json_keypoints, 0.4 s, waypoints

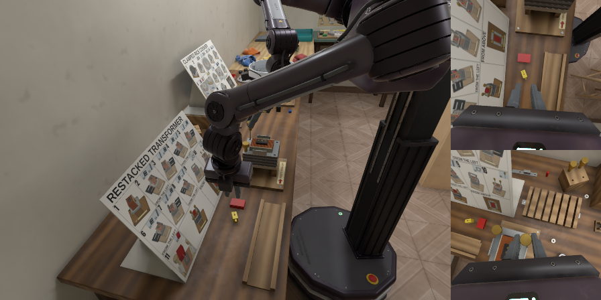R 445 -19 193, 42 3 -91, 7 -100 0, 23. L 520 278 142, -7 -25 -96, -96 27 0, 20. Base. Camera 514 775 629, 3 -82 -57, -100 0 -6
{"right": {"points": [394.7, -22.4, 302.2, 443.8, 3.0, 193.5, 446.9, -40.4, 193.5]}, "left": {"points": [528.3, 308.1, 257.9, 500.6, 283.2, 142.2, 538.9, 272.5, 142.1]}, "base": [0.0, 0.0, 0.000]}

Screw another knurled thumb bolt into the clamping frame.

{"right": {"points": [394.8, -23.0, 292.1, 444.8, -9.0, 183.4, 446.3, -29.5, 183.4]}, "left": {"points": [528.4, 307.9, 258.1, 500.6, 283.1, 142.3, 538.9, 272.4, 142.2]}, "base": [0.1, 0.1, 0.000]}
